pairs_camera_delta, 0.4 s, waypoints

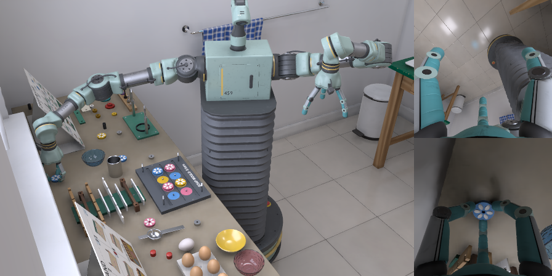R -629 160 1873, -2 84 55, 89 -24 39, 36, tips 0 -25 146, 23 14 146, -23 14 146. L 431 -115 1661, 1 82 57, -93 22 -30, 142, tips 0 82 147, 71 -41 147, -71 -41 147. Base. Camera 1200, -1 -83 -56

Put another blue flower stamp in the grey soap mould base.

R: position x=+9 y=-54 z=-27 rotation rx=+0.0 ry=-1.6 rz=-1.2 grip=-15 thumb thumb_x=+0 thumb_y=+8 thumb_z=-3 index index_x=-9 index_y=-6 index_z=-3 middle middle_x=+10 middle_y=-6 middle_z=-4 | base forward=+0 left=+0 turn_left=+0.0
